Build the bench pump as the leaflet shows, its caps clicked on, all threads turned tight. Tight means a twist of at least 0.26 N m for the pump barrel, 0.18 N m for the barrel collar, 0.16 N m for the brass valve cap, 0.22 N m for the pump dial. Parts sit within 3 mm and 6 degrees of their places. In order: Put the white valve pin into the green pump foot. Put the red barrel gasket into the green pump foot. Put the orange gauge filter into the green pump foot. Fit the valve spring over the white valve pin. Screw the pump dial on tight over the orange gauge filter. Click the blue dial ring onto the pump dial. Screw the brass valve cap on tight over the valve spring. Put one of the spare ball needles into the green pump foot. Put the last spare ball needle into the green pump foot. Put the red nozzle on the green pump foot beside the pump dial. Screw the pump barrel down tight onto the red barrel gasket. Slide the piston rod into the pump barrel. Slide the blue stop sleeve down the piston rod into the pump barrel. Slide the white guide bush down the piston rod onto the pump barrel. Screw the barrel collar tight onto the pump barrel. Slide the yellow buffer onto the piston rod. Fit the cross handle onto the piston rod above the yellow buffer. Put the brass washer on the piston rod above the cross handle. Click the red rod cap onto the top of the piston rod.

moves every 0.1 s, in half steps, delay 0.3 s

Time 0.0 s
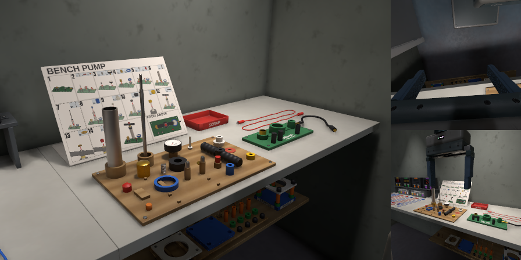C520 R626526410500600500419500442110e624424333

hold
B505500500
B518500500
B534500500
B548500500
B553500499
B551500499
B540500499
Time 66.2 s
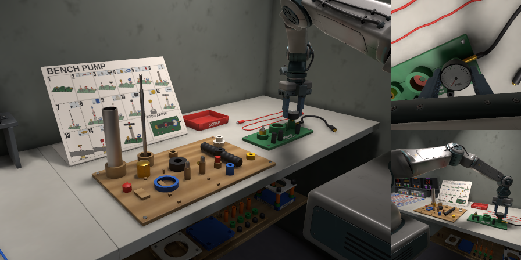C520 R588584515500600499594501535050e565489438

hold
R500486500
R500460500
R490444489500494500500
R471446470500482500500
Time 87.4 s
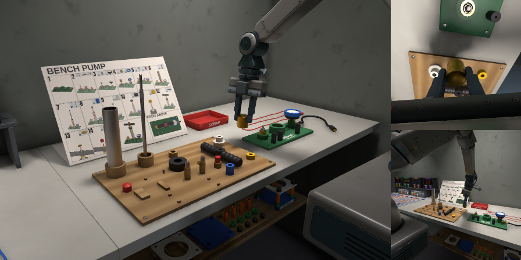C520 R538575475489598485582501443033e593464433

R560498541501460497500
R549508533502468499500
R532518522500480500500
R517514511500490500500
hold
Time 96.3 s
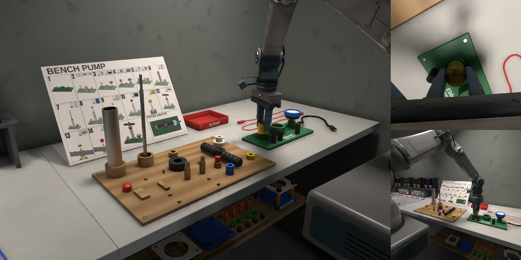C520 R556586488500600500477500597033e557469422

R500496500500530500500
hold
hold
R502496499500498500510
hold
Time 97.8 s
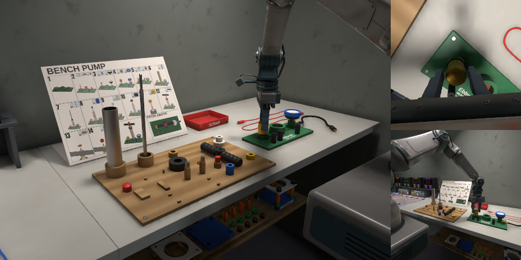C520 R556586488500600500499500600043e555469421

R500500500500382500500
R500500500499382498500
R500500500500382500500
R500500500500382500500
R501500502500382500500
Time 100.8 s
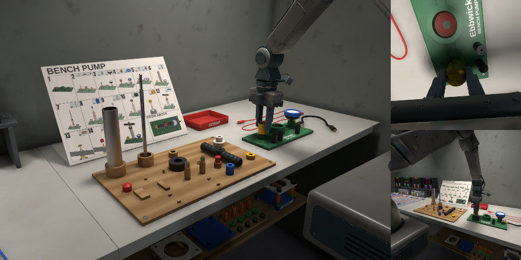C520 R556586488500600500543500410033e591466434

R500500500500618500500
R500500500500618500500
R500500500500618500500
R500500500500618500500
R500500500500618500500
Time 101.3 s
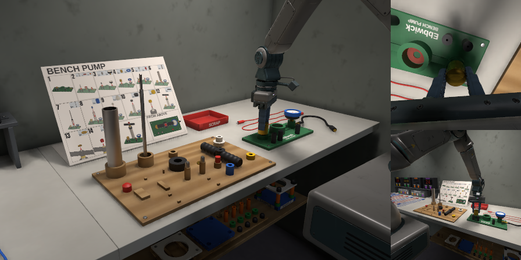C520 R556586488500600500443500418033e581464431

R500500500502618499500
R500500500502618499500
R500500500502618499500
R500500500500618500500
R500498500500618500500
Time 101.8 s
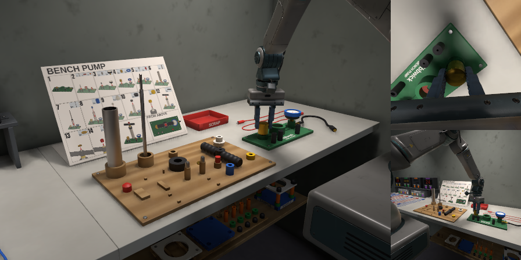C520 R556586488500600500400500508033e570465427

R502498499502618499500
R502498499502618499500
R502498499500618500500
R502498499500618500500
R502498499500618500500
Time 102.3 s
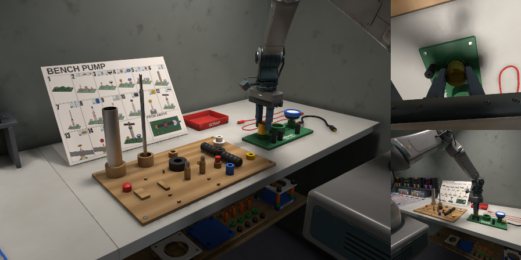C520 R556586488500600500457500590033e560468423

R500498500499594498500
R500498500499550498500
hold
hold
hold
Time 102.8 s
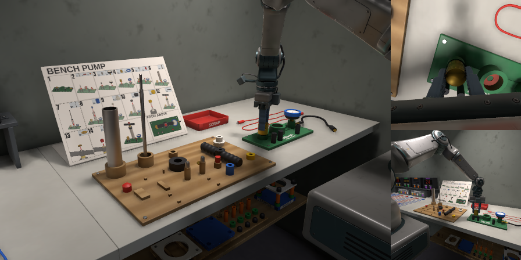C520 R556586488499600500543501590033e550472420

hold
hold
R502496499
hold
hold
R502496499500500500510
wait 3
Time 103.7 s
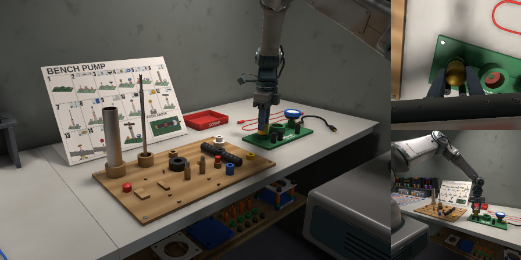C520 R556586488500600499548501587033e550472420

R499502498500474500500
R499500498500430500500
R502500499500396500500
R501500502500384500500
R501500502500382500500
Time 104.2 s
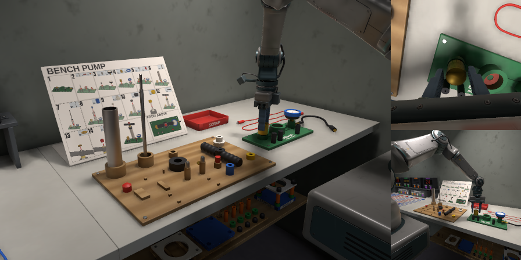C520 R556586488500600500537501593043e550472420

R500500500500382500500e533486512
R500500500500382500500
R500500500500382500500
R500500500500382500500
R500500500500382500500
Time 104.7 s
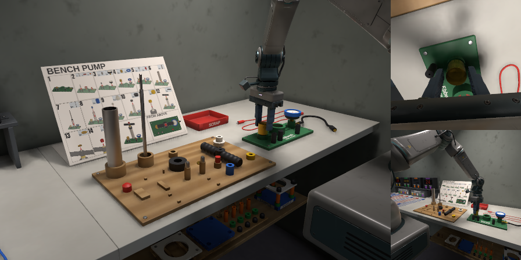C520 R556586488500600500440500580043e559467423

R500500500500382500500
R500500500499382498500
R500500500499382498500
R500498500500382500500
R500500500498382501500
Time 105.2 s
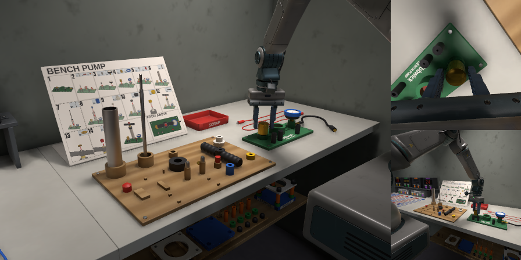C520 R556586488500600500401500489043e570465427

R500500500498382501500
R500500500500382500500
R500500500500382500500
R500500500500382500500
R500500500500382500500
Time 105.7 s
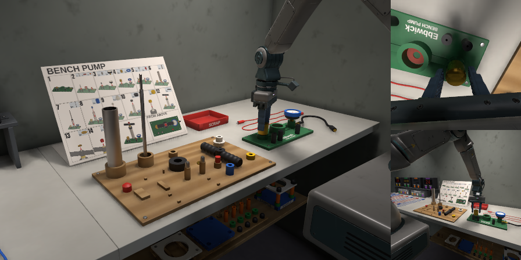C520 R556586488499600500460499408043e580464431

R502500499500382500500
R501500497500382500500
R500500500500406500500
R500500500500452500500
R500500500500486500500
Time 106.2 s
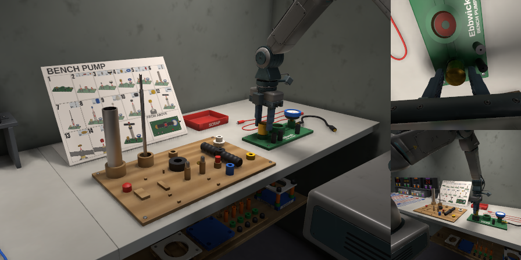C520 R557586488499600500560500420043e591466434

hold
hold
R500500500500502500479
hold
hold
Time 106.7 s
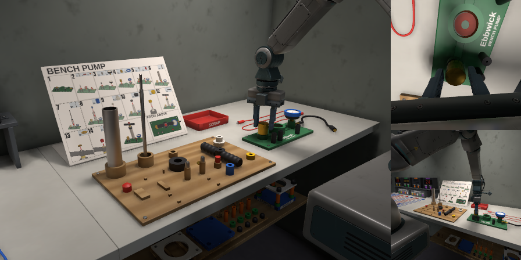C520 R557586488500600500582500443043e596467436

hold
R500500500500508500500
R500500500500546500500
R500500500500590500500
R500500500500614500500
R500500500500618500500
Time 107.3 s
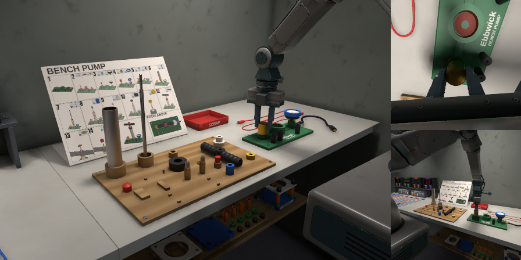C520 R556586488499600500581500441033e595467436

R500500500500618500500
R500500500500618500500
R500500500500618500500
R500500500500618500500
R502500499500618500500
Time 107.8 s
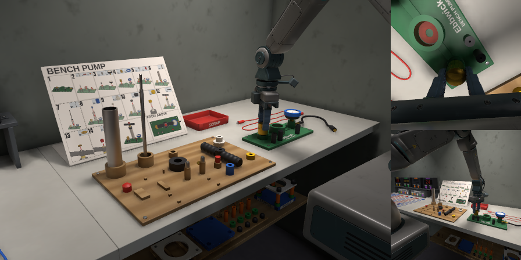C520 R556586488499600500502500400033e586465433

R502500499500618500500
R502500499500618500500
R502500499500618500500
R502500499500618500500
R502500499500618500500
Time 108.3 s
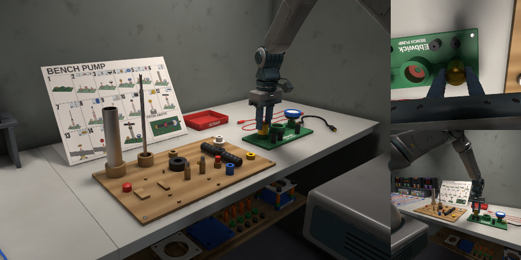C520 R556586488499600500415499448033e576464429

R502500499500618500500
R502500499500620500500
R502500499500620500500
R502500499500618500500
R502500499500618500500
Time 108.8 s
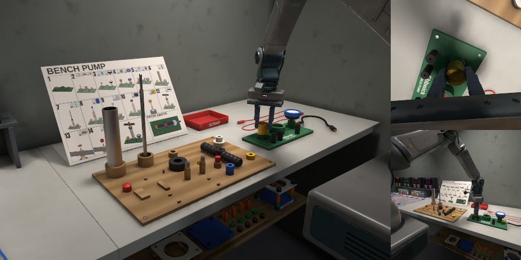C520 R556586488499600500412500548033e565466425

R502498499499618498500
R502498499499618498500
R502498499499610498500
R502498499500572500500
hold
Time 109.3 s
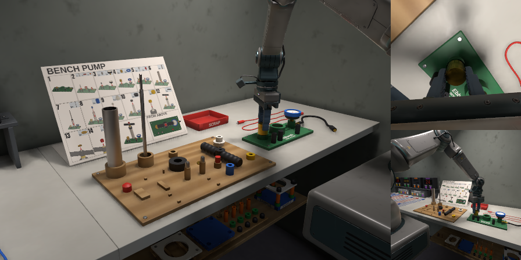C520 R556586488499600500498500600033e555470422

hold
R502498499500500500500
hold
hold
R502498499500498500510
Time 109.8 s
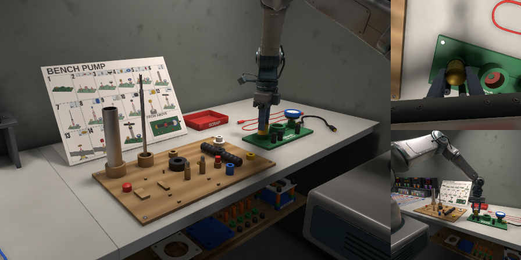C520 R556586488499600500548501587033e550472420

hold
hold
hold
R497500499500492500500
R499500498500454500500e505496502
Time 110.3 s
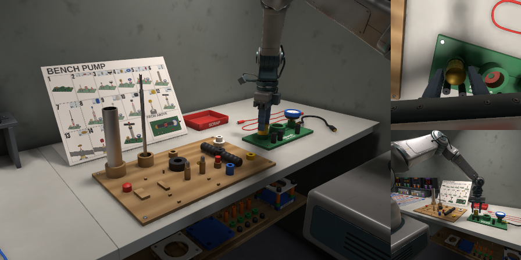C520 R556586488499600500549501587043e550472420

R500500500500410500500
R503502501499386498500
R501500502500382500500
R500500500500382500500
R500500500500382500500
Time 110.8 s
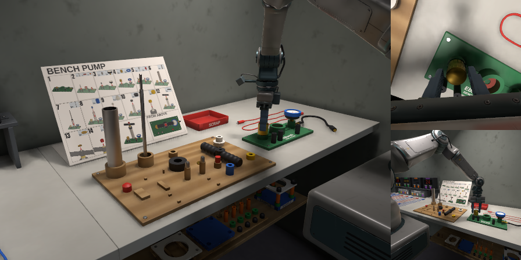C520 R556586488499600500519500598043e552471420

R500500500500382500500
R500498500500382500500
R502500499500382500500
R500500500500382500500
R500500500498382501500
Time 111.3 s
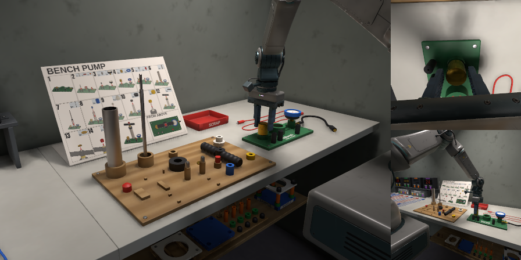C520 R556586488500600500432500574043e562467424

R500500500500382500500
R500500500500382500500
R500500500500382500500
R500500500499382498500
R500500500500382500500
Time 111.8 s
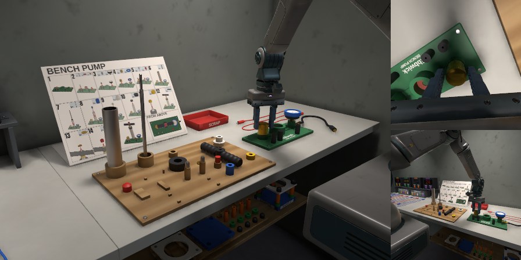C520 R556586488499600500405499468043e573464428

R498500501500382500500
R500500500500382500500
R500500500500382500500
R500500500500390500500
R500500500500428500500
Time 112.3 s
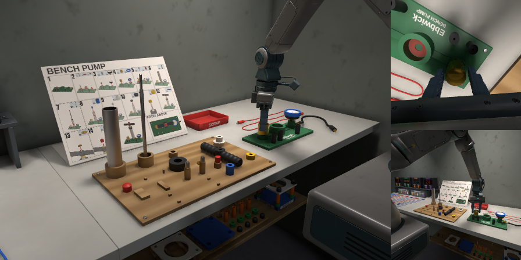C520 R556586488499600500480500402043e584465432

hold
R499500498500496500500
hold
R500500500500500500479
hold
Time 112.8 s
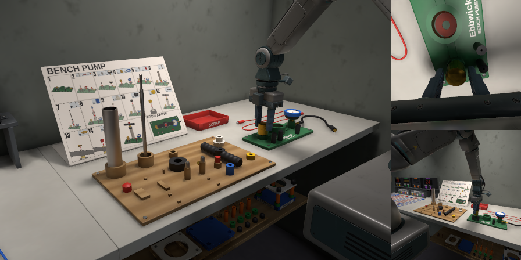C520 R556586488499600500552500414043e591466434

hold
hold
R500500500500526500500
R500500500500570500500
R500500500500604500500
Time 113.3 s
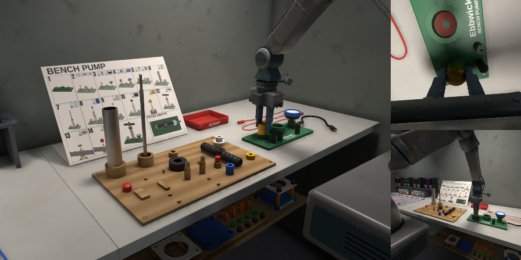C520 R556586488499600500552500414033e591466434

R500500500500616500500
R500500500500618500500
R502500499500620500500
R502500499500620500500
R502500499500618500500
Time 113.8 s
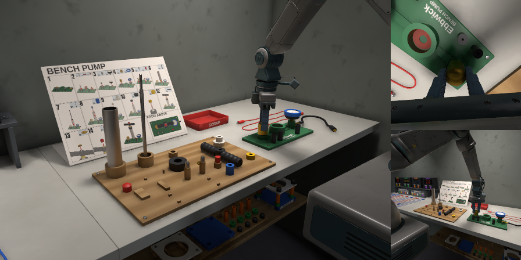C520 R556586488499600500482500402033e585465432

R502500499500618500500
R502500499500618500500
R502500499500618500500
R502500499500618500500
R502500499500618500500
